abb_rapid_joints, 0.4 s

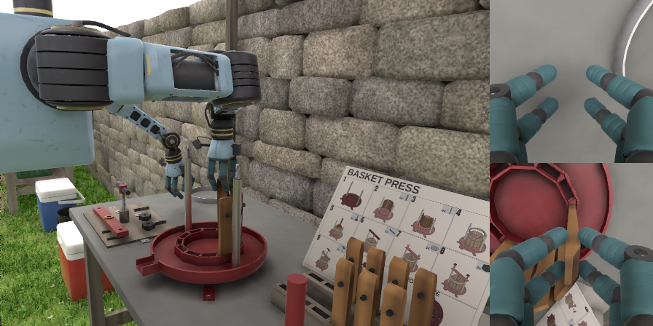R joints 90 -3 -104 66 -87 76 -144, 489 72 202, 4 1 -100, 84 54 3, 8, tips 19 -10 131, 19 13 131, -19 12 131, -19 -12 131. L joints 80 54 -120 61 -83 40 24, 553 472 64, 25 7 -97, 93 25 26, 26, tips 19 21 131, 19 -21 131, -19 -21 131, -19 21 131. Torso joints 731. Base. Camera -33 -768 493, 56 80 -22, 82 -57 3
T_ROB_R: MoveAbsJ [89.5,-2.5,-104.2,66.4,-86.7,75.7,-144.1], vmax, fine, tool0;
T_ROB_R: g_MoveTo 7.5;
T_ROB_R: Set_thumb [19.0,-10.2,131.2];
T_ROB_R: Set_index [18.6,13.5,131.0];
T_ROB_R: Set_middle [-18.6,11.8,131.4];
T_ROB_R: Set_ring [-18.6,-11.9,131.3];
T_ROB_L: MoveAbsJ [79.9,54.1,-120.4,61.1,-82.7,39.6,24.0], vmax, fine, tool0;
T_ROB_L: g_MoveTo 25.7;
T_ROB_L: Set_thumb [18.6,20.9,130.8];
T_ROB_L: Set_index [18.6,-21.0,131.3];
T_ROB_L: Set_middle [-18.6,-21.0,131.3];
T_ROB_L: Set_ring [-18.6,21.1,131.2];
Set_torso [730.9];
Set_base [0.0,0.0,0.0];

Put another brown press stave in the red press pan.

T_ROB_R: MoveAbsJ [88.1,-3.2,-105.0,65.1,-87.4,74.6,-144.5], vmax, fine, tool0;
T_ROB_R: g_MoveTo 6.8;
T_ROB_R: Set_thumb [18.0,-10.3,131.2];
T_ROB_R: Set_index [18.6,14.4,131.0];
T_ROB_R: Set_middle [-18.6,11.8,132.4];
T_ROB_R: Set_ring [-18.6,-11.8,131.9];
T_ROB_L: g_MoveTo 25.8;
T_ROB_L: Set_thumb [18.6,20.2,130.5];
T_ROB_L: Set_index [18.6,-21.1,131.6];
T_ROB_L: Set_middle [-18.6,-21.1,131.6];
T_ROB_L: Set_ring [-18.6,21.2,131.5];
